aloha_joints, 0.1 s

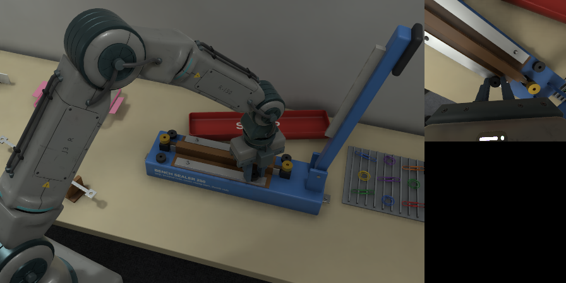R joints 16 35 -19 100 14 47 88, 511 -261 84, 0 -1 -100, 77 -64 1, 24. Torso joints 497. Base. Camera -138 -466 951, 60 29 -75, 46 -89 2
[0.279, 0.607, -0.327, 1.752, 0.245, 0.816, 1.541, 0.21, 0.497, 0.000, 0.000, 0.000]

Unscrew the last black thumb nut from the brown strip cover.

[0.369, 0.593, -0.208, 1.754, 0.157, 0.802, 1.122, 0.00, 0.496, 0.000, 0.000, 0.000]
